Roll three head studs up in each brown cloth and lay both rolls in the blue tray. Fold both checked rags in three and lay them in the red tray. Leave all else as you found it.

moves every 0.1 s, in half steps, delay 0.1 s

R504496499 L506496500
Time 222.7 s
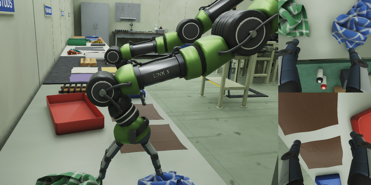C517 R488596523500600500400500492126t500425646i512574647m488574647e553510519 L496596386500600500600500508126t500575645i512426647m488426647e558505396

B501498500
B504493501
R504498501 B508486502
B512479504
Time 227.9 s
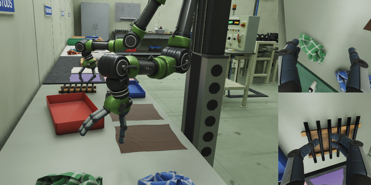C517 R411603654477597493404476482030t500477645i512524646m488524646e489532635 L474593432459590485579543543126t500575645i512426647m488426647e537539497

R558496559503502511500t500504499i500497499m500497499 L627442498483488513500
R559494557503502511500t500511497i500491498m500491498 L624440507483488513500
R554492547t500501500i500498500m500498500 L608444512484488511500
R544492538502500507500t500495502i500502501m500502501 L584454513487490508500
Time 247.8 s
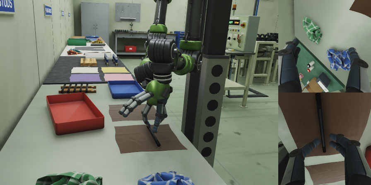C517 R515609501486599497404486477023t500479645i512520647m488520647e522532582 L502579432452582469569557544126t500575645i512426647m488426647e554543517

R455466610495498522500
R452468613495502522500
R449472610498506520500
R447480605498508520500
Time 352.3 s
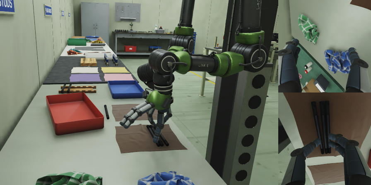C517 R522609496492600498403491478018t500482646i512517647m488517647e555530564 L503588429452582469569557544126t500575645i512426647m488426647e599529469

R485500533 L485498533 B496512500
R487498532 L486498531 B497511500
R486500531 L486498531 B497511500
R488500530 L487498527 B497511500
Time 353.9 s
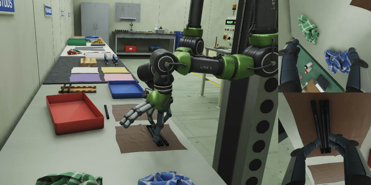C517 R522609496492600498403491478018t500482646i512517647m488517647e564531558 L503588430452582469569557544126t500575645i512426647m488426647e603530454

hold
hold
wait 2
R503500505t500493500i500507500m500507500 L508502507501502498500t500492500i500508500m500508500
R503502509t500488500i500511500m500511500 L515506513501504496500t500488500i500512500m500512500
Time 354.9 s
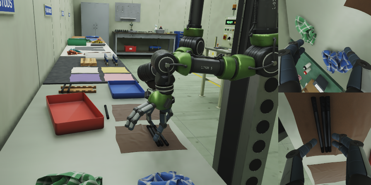C517 R522609498492600498403491478039t500471646i512527647m488527647e565531559 L506589433454584471572554543105t500562646i512440647m488440647e604530454

R508506526 L539524542504512487500t500489500i500511500m500511500
R508506526 L539524542504512487500t500489500i500511500m500511500
R508506526 L537524542506512487500t500489500i500511500m500511500
R510506527 L537524542506512487500t500489500i500511500m500511500
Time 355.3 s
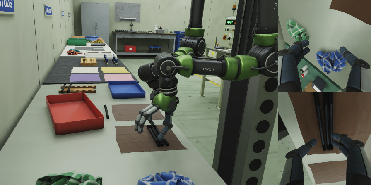C517 R523610502493600498403492478041t500470646i512528647m488528647e567531561 L512593440458588475578548539077t500548646i512454647m488454647e607529453

R510506527 L536522544506512487500t500489500i500512500m500512500
R510504527501500498500 L536522544506512487500t500489500i500511500m500511500
R510504527 L536522544506512487500t500494499i500505499m500505499
R510504527 L537522542506512487500i500503500m500503500
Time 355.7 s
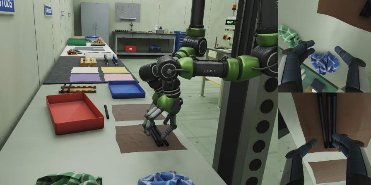C517 R525611506493600498403492478041t500470646i512528647m488528647e569531563 L517597446463591481584542536050t500534646i512467647m488467647e609529452

R510506527 L535522541508512488500t500494498i500505499m500505499
R511504525 L535522541508512488500t500487497i500510498m500510498
R511504525501500498500 L533520540508512488500t500497500i500503500m500503500
R513504525 L533520540506512487500t500504502i500498501m500498501
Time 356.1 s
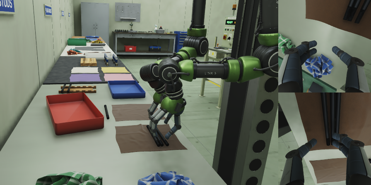C517 R526612510494600498403493478041t500470646i512528647m488528647e571531565 L523601453468594486588535532036t500526644i512473646m488473646e610529451

R513504525 L533518540506512487500
R513504523 L533518540506512487500
R511504523 L534520538507512485500t500501500
R513504523501500498500 L534520538507510485500
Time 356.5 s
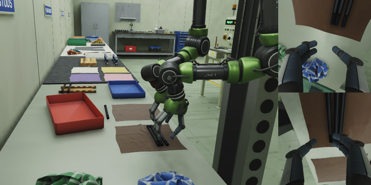C517 R528613514495600498403494478041t500470646i512528647m488528647e574530568 L528604460474596492593527526041t500530646i512472647m488472647e610529449

R513504525 L534522537507508485500
R513504523 L538524538507506485500
R513504523 L541526537506504483500
R513502523 L541526537504504482500
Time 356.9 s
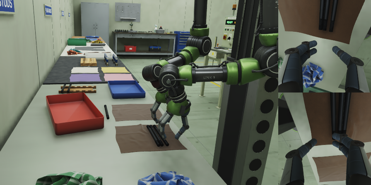C517 R530613518495600499402495478041t500470646i512528647m488528647e577530570 L534608466482598496596518523041t500530646i512472647m488472647e609529448

R513502523501500498500 L543526535504502480500
R513502523 L541526535504502482500
R513502519 L537522529503502484500
R510502516 L530516525502502486500
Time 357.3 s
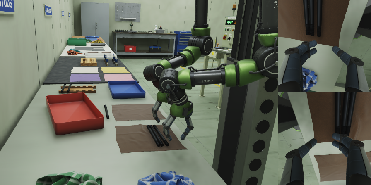C517 R532614522496600499402496478041t500470646i512528647m488528647e579529571 L540612471492600498597508522041t500530646i512472647m488472647e607529447

L518510514
R504500506
hold
hold
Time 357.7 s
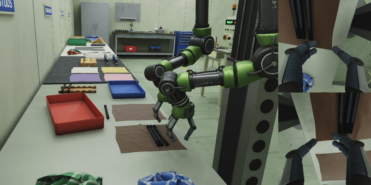C517 R533614523496600499402496478041t500470646i512528647m488528647e580529572 L543614474496600499598504521041t500530646i512472647m488472647e606529447

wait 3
R501500498
hold
hold
R501500498
hold
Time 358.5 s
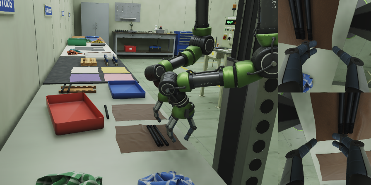C517 R533614523496600499402496478041t500470646i512528647m488528647e580529572 L543614474497600499598503521041t500530646i512472647m488472647e606529447

hold
R500504500 L500504500
R500508500501500498500 L500508500501500498500
R502514501 L500516500
R502520501501500496500 L500520500499498496500
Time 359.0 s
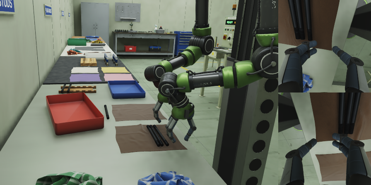C517 R533615523497600499402497478041t500470646i512528647m488528647e580529572 L543615474497600500598503521041t500530646i512472647m488472647e606529447

R502524501501500496500 L501524498500498494500
R502524501502500494500 L501524498
R501522503 L501522498502500494500
R500516500 L501518498
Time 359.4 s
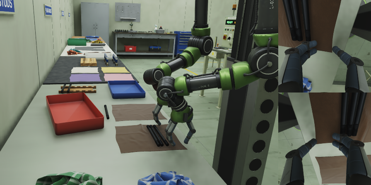C517 R533619523499600500402499478041t500470646i512528647m488528647e578529570 L543619474500600500598500522041t500530646i512472647m488472647e603530448

R500510500
L502506501
L502502501
hold
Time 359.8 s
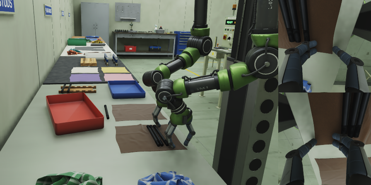C517 R533620523500600500402500478041t500470646i512528647m488528647e577530569 L543620473501600500598499522041t500530646i512472647m488472647e601530449

R502500501
hold
hold
R502502501
L502502501
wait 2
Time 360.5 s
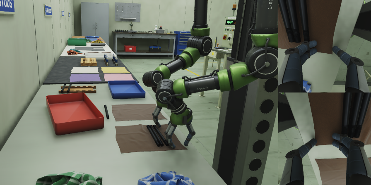C517 R533621523500600500402500478041t500470646i512528647m488528647e577530569 L543621473501600500598499522041t500530646i512472647m488472647e601530449

R502502501 L500502500
hold
Rm500501499
R502502501
L502502501
Li500499500m500499500
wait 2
